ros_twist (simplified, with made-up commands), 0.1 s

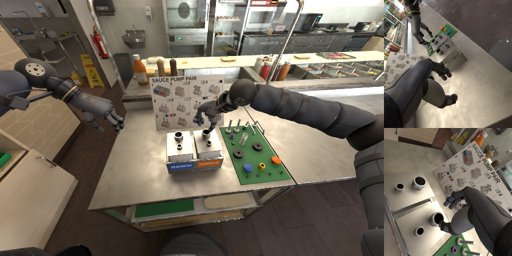R 525 -32 188, 2 1 -100, 71 71 2, 38, tips 15 20 125, 24 73 126, 6 73 125, -10 41 65, -21 39 59. L 441 322 231, -1 0 -100, -10 100 0, 44, tips 15 -17 124, 23 -76 126, 6 -77 125, -10 -40 66, -21 -39 59. Base. Camera 132 4 562, 71 4 -71, 5 -100 0

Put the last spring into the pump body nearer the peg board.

right_twist: {linear: {x: 0.060, y: -0.214, z: -0.048}, angular: {x: -0.04, y: 0.04, z: -0.04}}
right_gripper: {position: 0.038}
right_thumb: {thumb_x: 0.000, thumb_y: 0.000, thumb_z: 0.000}
right_index: {index_x: 0.000, index_y: 0.000, index_z: 0.000}
right_middle: {middle_x: 0.000, middle_y: 0.000, middle_z: 0.000}
right_ring: {ring_x: 0.000, ring_y: 0.000, ring_z: 0.000}
right_little: {little_x: 0.000, little_y: 0.000, little_z: 0.000}
left_twist: {linear: {x: 0.000, y: 0.000, z: 0.000}, angular: {x: 0.00, y: 0.00, z: 0.00}}
left_gripper: {position: 0.044}
left_thumb: {thumb_x: 0.000, thumb_y: 0.000, thumb_z: 0.000}
left_index: {index_x: 0.000, index_y: 0.000, index_z: 0.000}
left_middle: {middle_x: 0.000, middle_y: 0.000, middle_z: 0.000}
left_ring: {ring_x: 0.000, ring_y: 0.000, ring_z: 0.000}
left_little: {little_x: 0.000, little_y: 0.000, little_z: 0.000}
cmd_vel: {linear: {x: 0.000, y: 0.000}, angular: {z: 0.00}}
